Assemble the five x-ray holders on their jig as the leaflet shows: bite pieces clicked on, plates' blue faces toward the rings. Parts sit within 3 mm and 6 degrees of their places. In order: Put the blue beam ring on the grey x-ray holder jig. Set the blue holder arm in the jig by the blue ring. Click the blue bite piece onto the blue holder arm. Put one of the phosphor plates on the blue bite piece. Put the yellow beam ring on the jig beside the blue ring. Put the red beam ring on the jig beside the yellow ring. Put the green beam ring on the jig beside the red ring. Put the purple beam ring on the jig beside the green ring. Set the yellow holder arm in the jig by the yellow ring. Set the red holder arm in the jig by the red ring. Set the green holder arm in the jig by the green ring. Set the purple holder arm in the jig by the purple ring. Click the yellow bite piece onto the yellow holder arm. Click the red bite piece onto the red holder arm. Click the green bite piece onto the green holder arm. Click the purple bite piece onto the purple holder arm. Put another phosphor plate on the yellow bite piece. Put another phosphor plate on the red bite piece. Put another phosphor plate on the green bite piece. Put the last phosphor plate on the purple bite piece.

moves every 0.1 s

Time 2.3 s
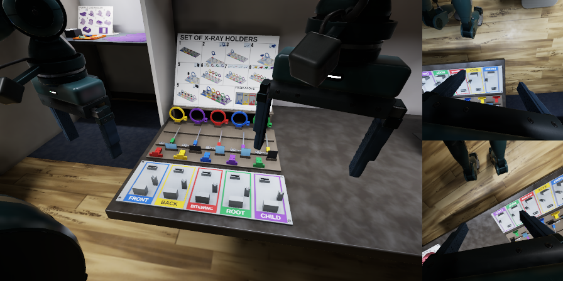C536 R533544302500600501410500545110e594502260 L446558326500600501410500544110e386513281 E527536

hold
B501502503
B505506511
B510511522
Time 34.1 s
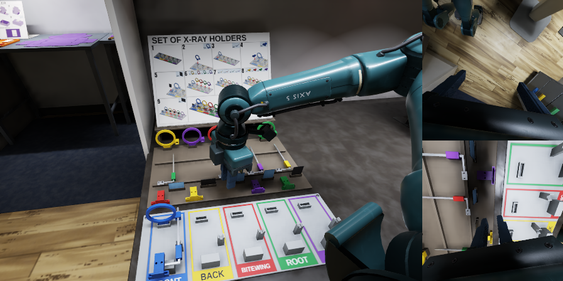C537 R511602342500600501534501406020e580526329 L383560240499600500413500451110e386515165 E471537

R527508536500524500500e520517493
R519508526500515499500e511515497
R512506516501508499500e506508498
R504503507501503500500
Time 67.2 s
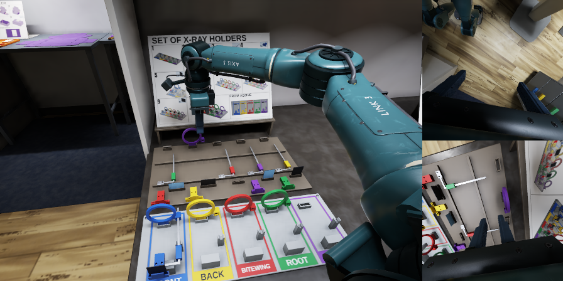C537 R490591384501600500486500599024e549534339 L383560240499600500413500451110e386515165 E471537

R477510529
R485509519
R494505510
R498502503
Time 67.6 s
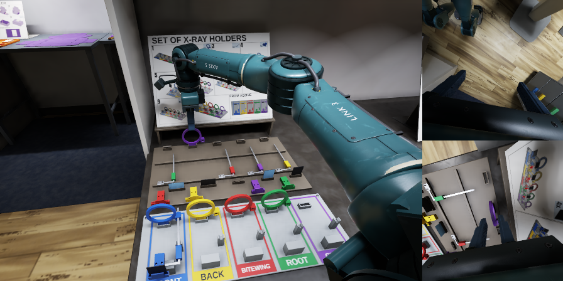C537 R482594393501600500485500599024e534538339 L383560240499600500413500451110e386515165 E471537

hold
hold
hold
hold
R500505501
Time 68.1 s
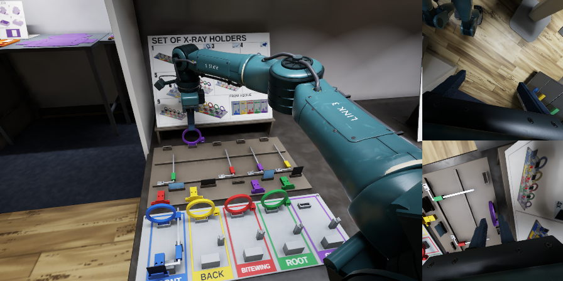C537 R482594393501600501486499599024e534538339 L383560240499600500413500451110e386515165 E471537

R500511501
R500513501
R500511501
R500506500
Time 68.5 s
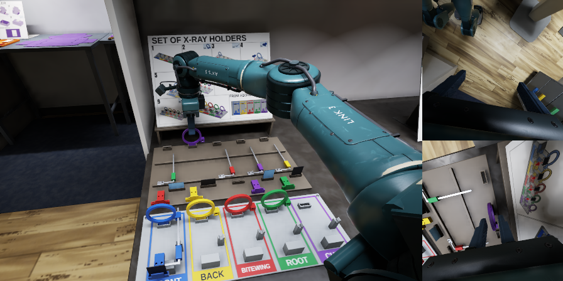C537 R482599393501600501485499599024e534540339 L383560240499600500413500451110e386515165 E471537

hold
hold
R500500500499500500476
hold
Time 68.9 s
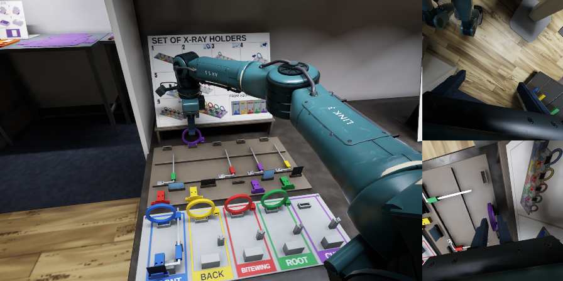C537 R482599393501600500485500599015e534540339 L383560240499600500413500451110e386515165 E471537

hold
hold
hold
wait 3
R500493500
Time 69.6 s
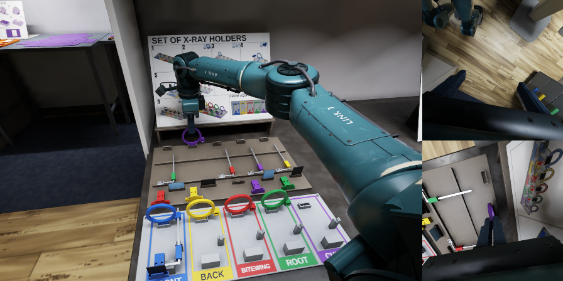C537 R482599393501600500485500599005e534540339 L383560240499600500413500451110e386515165 E471537

R502486499
R508481494
R516479487
R528480478500500500500
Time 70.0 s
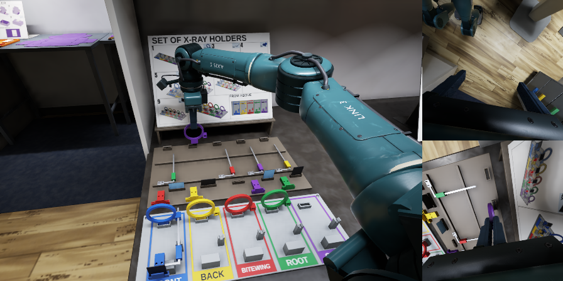C537 R486592391501600500485500599005e540536339 L383560240499600500413500451110e386515165 E471537

R538483469e560485496
R545490464e564488491
R548496461
R548499461
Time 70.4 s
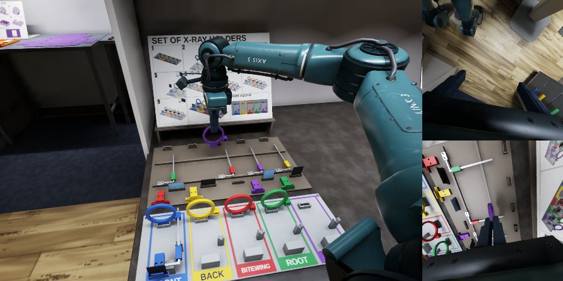C537 R503588377500600501485499599005e566532336 L383560240500600500413500451110e386516165 E471537

R548499462
R548499461
R548499461
R547499462
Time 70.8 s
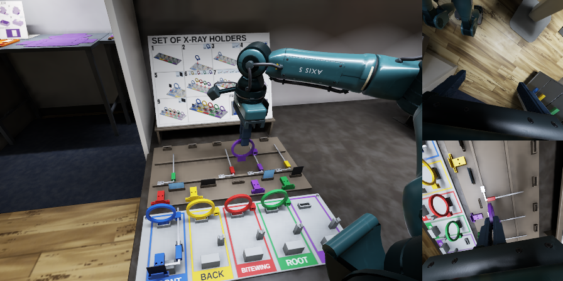C537 R523587360500600501485499599005e590535325 L383560240500600500413500451110e386516165 E471537

R546500463
R543503466
R540506469
R536508472500500500500
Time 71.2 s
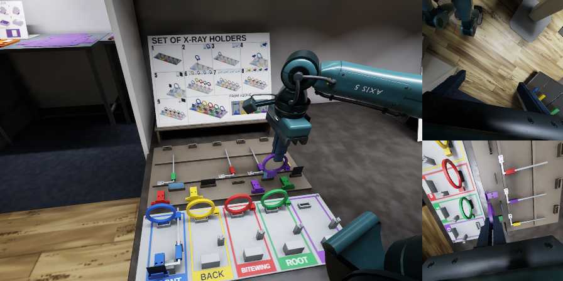C537 R541588346500600501486499599005e607541309 L383560240500600500413500451110e386515165 E471537

R532510474
R529511476
R527511478e517516464
R522508482
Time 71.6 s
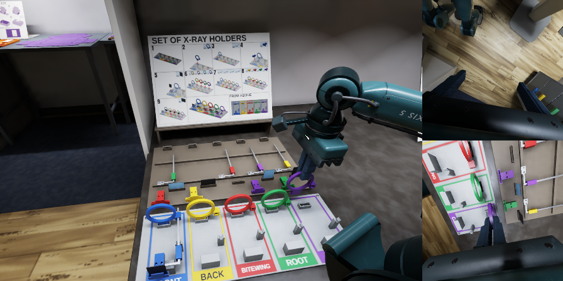C537 R554593335500600501486499599005e616548293 L383560240499600500413500451110e386515165 E471537

R516506488
R508503494
R503501498
hold
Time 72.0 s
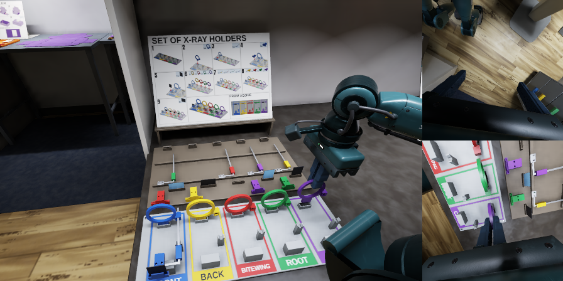C537 R559595332500600500486500599005e618551287 L383560240499600500413500451110e386516165 E471537

hold
R500501500
R500503500
R500505500
R500505500
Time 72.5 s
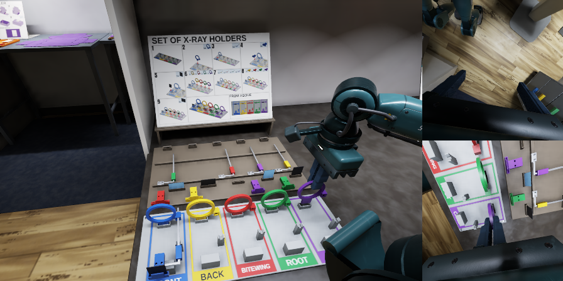C537 R559596332500600500486500599005e619550287 L383560240499600500413500451110e386515165 E471537

R500505500
R500505500
R500505500
R500505500
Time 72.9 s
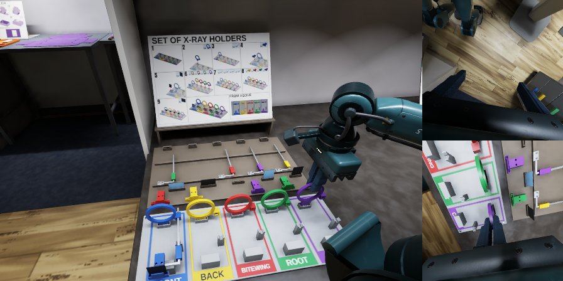C537 R559598332501600500486500599005e619550287 L383560240499600500413500451110e386516165 E471537

R500506500
R500505500
R500504500
hold
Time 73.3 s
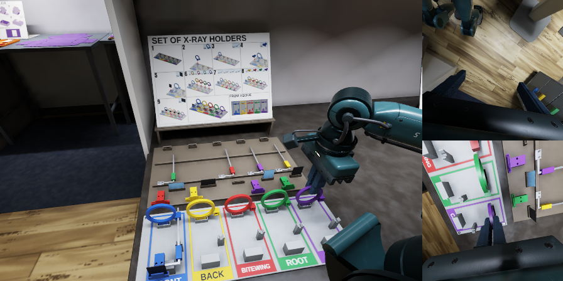C537 R559600332501600500486500599005e619550287 L383560240499600500413500451110e386515165 E471537

hold
R500501500500500500519
hold
hold
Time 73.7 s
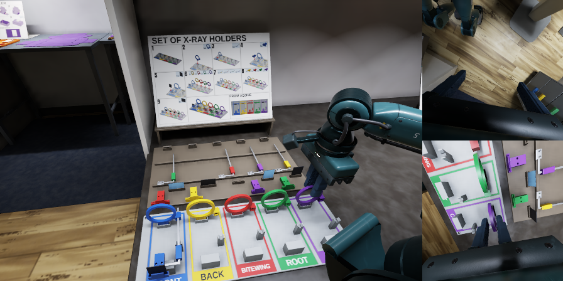C537 R559600332501600500486500599022e619550287 L383560240499600500413500451110e386516165 E471537

hold
R500498500500502500500
R500490500500508500500
R500481502500517500500
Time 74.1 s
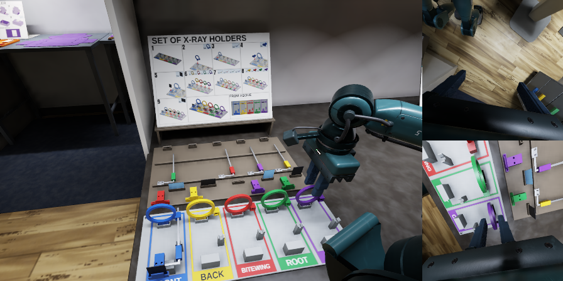C537 R559599332501600501490500600024e619550287 L383560240499600500413500451110e386515165 E471537

R501476508500529500500
R501476515500540500503
R501486524500545500500
R502498531500547500500
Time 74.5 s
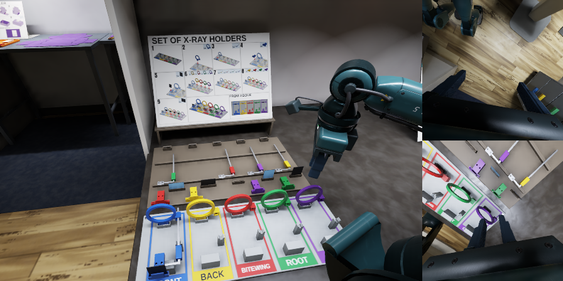C537 R559590339501600501549499587027e617548292 L383560240499600500413500451110e386516165 E471537

R501510537500547500500
R501518540501545500500
R499524538501537500500
R498527535501530500503
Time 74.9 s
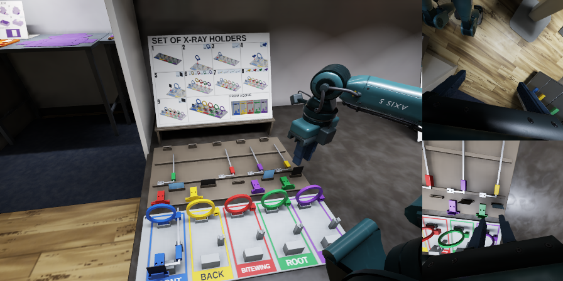C537 R559598355501600501590499544027e613545300 L383560240499600500413500451110e386516165 E471537

R498528532500524500500
R498527530501521500500
R498522524501516500500
R499515516501511500500
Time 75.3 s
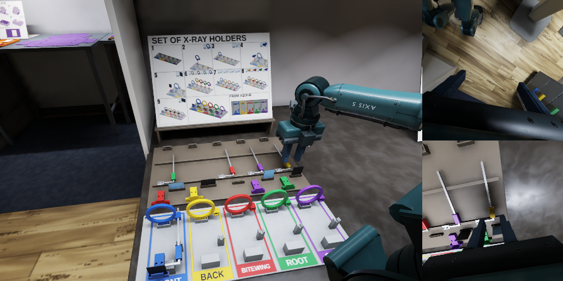C537 R559608367501600501599499517030e607544309 L383560240499600500413500451110e386515165 E471537

R500508508
R500503503
R500501501500500500500
R500500500
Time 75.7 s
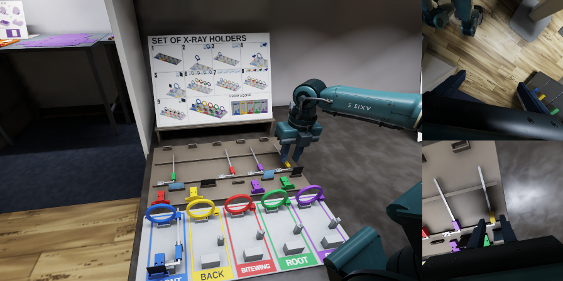C537 R559609368501600501599499514030e606544310 L383560240499600500413500451110e386516165 E471537

R500501500
R499505500
R499510500
R499512500
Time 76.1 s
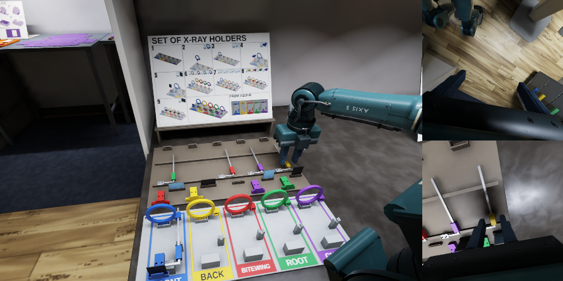C537 R558612368501600501599499514030e606544311 L383560240499600500413500451110e386516165 E471537

R500511499
hold
R500502500
R500500500
R500500500499500500470
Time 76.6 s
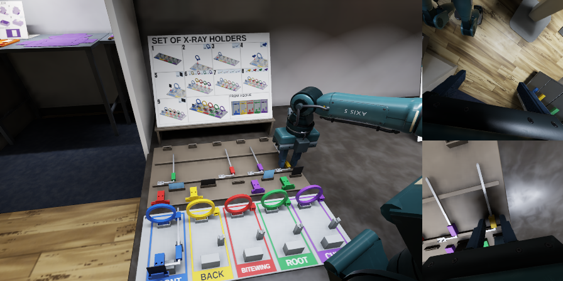C537 R558614368501600501599499514030e605545311 L383560240499600500413500451110e386516165 E471537

hold
hold
hold
hold
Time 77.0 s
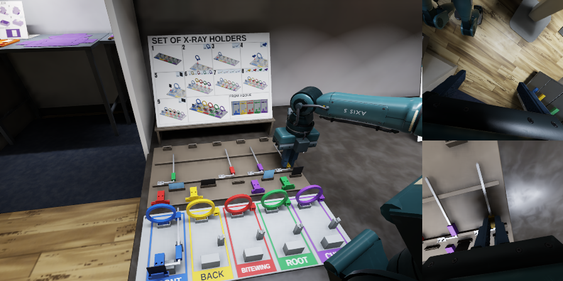C537 R558614368501600500599499514011e605545311 L383560240499600500413500451110e386515165 E471537

hold
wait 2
R499492499
R497484497
R492475492
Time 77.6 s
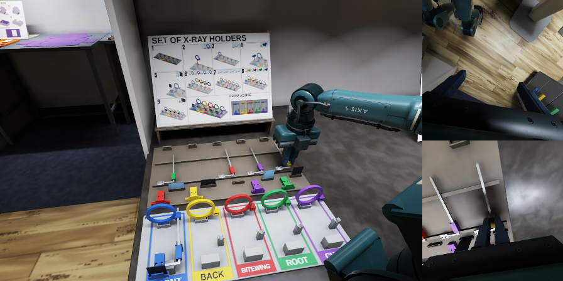C537 R558611367501600500599499514011e606544311 L383560240499600500413500451110e386515165 E471537

R485470486
R475470477
R468475470
R463481465
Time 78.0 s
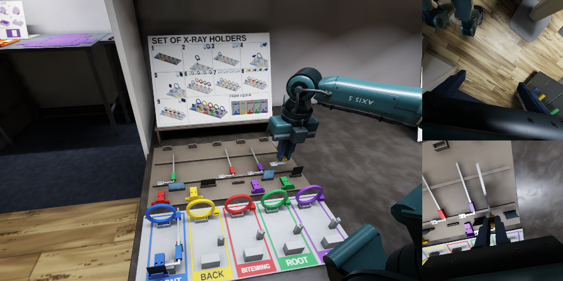C537 R548599359501600501599499514011e606543311 L383560240499600500413500451110e386515165 E471537

R460484463
R460486462
R460486462e484490516
R460487463
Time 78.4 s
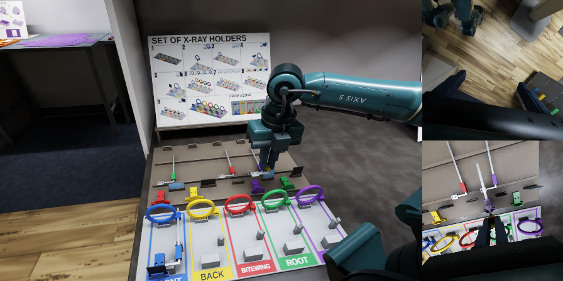C537 R531593343501600501599499514011e601541316 L383560240499600500413500451110e386515165 E471537

R461489464499500500500
R464495466
R469500471
R478503479
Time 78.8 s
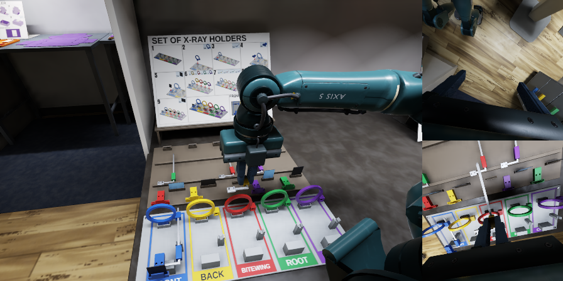C537 R516590329501600501599499514011e590537325 L383560240499600500413500451110e386515165 E471537

R486505486
R493504494
hold
R500500500
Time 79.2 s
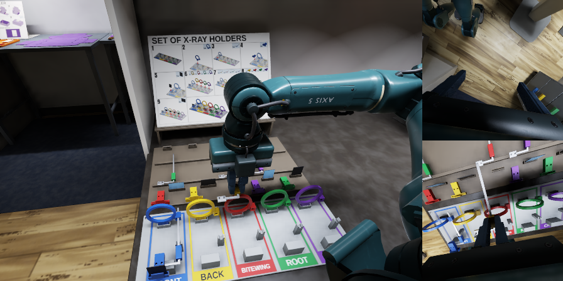C537 R512591325501600500599499514011e586537328 L383560240499600500413500451110e386516165 E471537

hold
B499501500
B494505500
B485512500
B475520500
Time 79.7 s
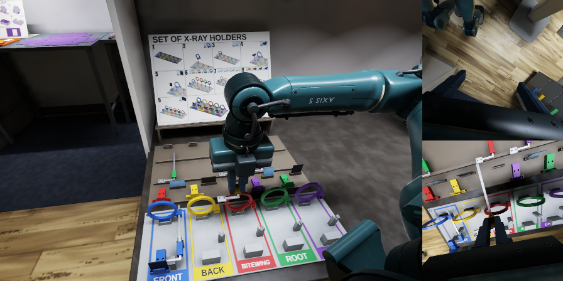C537 R514588322501600500599499514011e588534323 L385557237499600500413499452110e387512161 E471537

B466527500
B462530500
B462530500
B466527500
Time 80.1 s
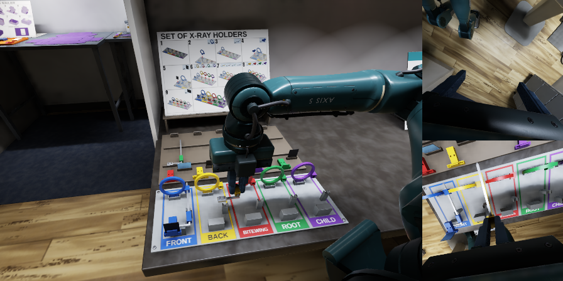C537 R513588321501600501599499513011e588534323 L384558237499600500412500452110e387513162 E471537

B473522500
B484513500
hold
hold
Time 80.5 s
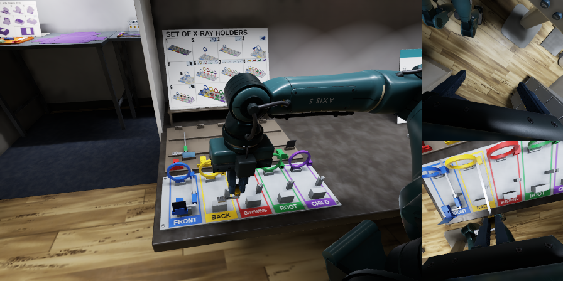C536 R515588325501600501599499514011e590534327 L387557240499600501413500451110e390512165 E471537

hold
hold
hold
hold
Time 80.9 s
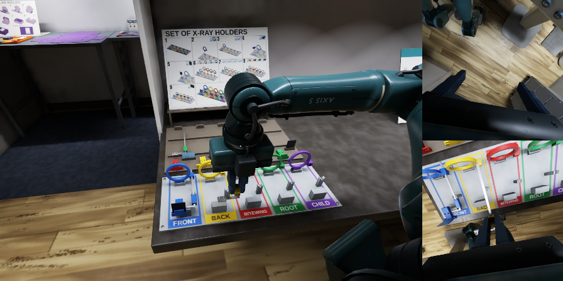C537 R515588325501600500599499514011e590534327 L387557239499600500413500451110e389512164 E471537

R499507500
R499515500
R498524500
R498528500
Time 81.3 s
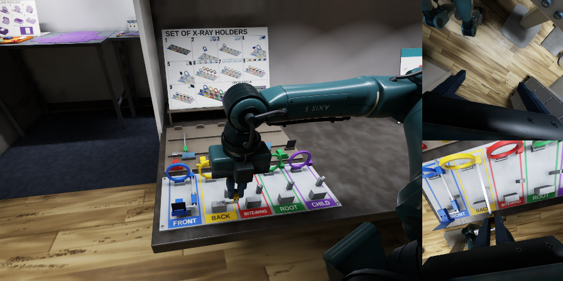C537 R514594325501600500599499514011e589536328 L387557239499600500413500451110e389512164 E471537

R498525500501500501500
R499517499
R500509499
R500502500
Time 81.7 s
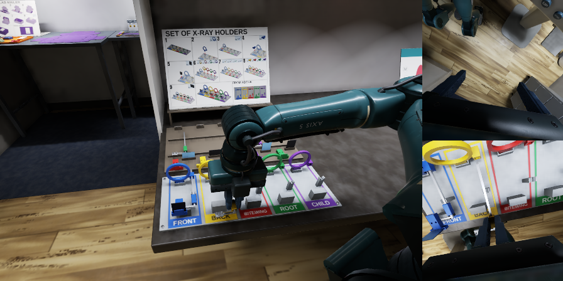C537 R514602325500600501599499514011e588539328 L387557239499600500413500451110e389512164 E471537

hold
hold
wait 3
R500500501
hold
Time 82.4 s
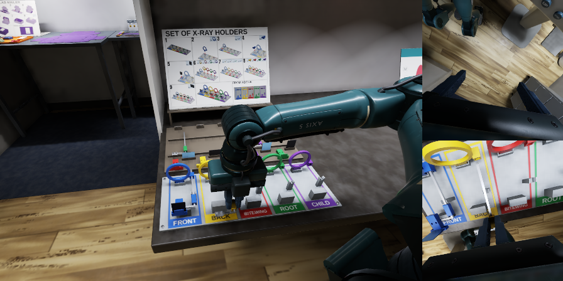C537 R514602325500600501599499514011e588539328 L387557239499600500413500451110e389512164 E471537

hold
hold
R500500500499500501500
R500502501498500502500
R500503501
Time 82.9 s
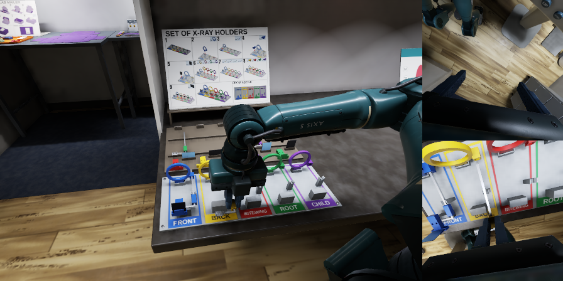C537 R514602325499600500599501514011e589539327 L387557239499600500413500451110e389512164 E471537

R500504501
R500505501
R500506501
R500505501
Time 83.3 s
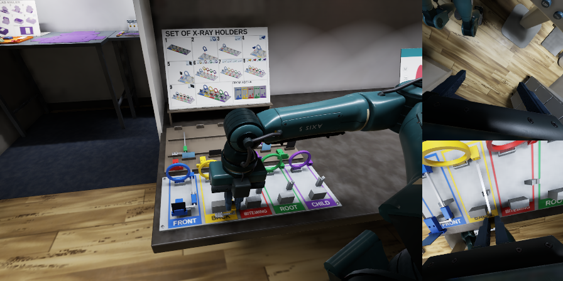C537 R514604326499600500599501514011e589540327 L387557239499600500413500451110e389512164 E471537

R499504502
R499503503
R499502505
R499500505
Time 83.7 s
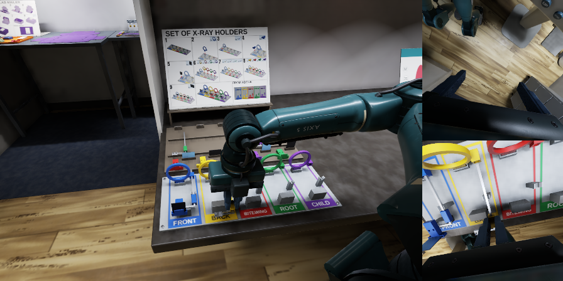C537 R514605327499600500599501514011e589540328 L387557239499600500413500451110e389512164 E471537

R499500505
R499500506
R499500506
R499499505
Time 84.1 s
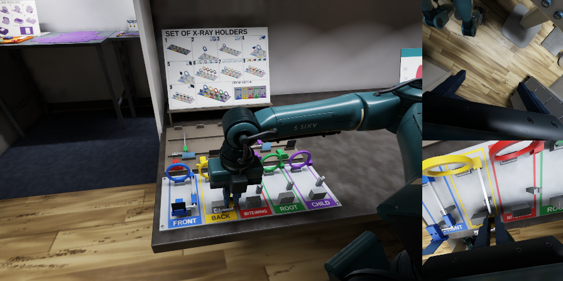C537 R513605329499600500599501514011e589540328 L387557239499600500413500451110e389512164 E471537

R499499505
R499500505
R499500506
R499500505
